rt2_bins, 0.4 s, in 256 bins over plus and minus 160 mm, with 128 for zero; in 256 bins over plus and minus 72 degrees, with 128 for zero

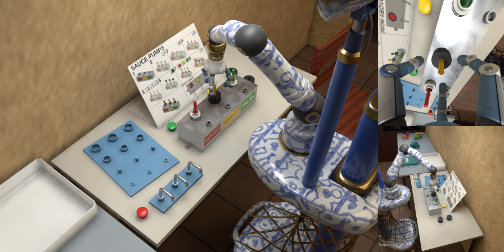R 483 -30 983, 0 0 -100, -99 17 0, 76, tips 0 -47 146, 41 21 146, -36 26 146. Base. Camera -316 1070 2153, 45 -53 -72, -77 -64 -1

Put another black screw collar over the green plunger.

0 108 89 161 128 128 197 109 128 128 128 127 128 128 128 127 128 128 128 128
